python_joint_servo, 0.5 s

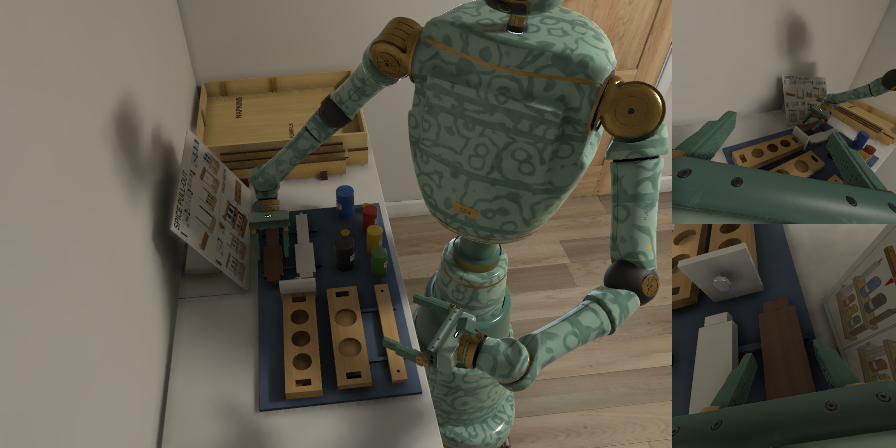R joints -14 38 8 49 128 -65 84, 257 -494 45, 55 45 -70, 63 -78 0, 69. L joints 32 24 -42 76 -78 71 -110, 454 20 330, 0 -99 -11, -100 0 -1, 110. Torso joints 530. Base. Camera 1071 305 1250, -58 -41 -70, -55 84 -3
right.servo_j([-0.243, 0.655, 0.146, 0.855, 2.233, -1.142, 1.469])
right.gripper.move(0.069)
left.servo_j([0.557, 0.423, -0.732, 1.325, -1.359, 1.237, -1.915])
left.gripper.move(0.110)
torso.move(0.530)
base.move(0.000, 0.000, 0.000)

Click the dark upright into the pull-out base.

right.servo_j([-0.167, 0.625, 0.135, 0.738, 2.224, -1.158, 1.405])
left.servo_j([0.557, 0.423, -0.732, 1.325, -1.359, 1.237, -1.916])
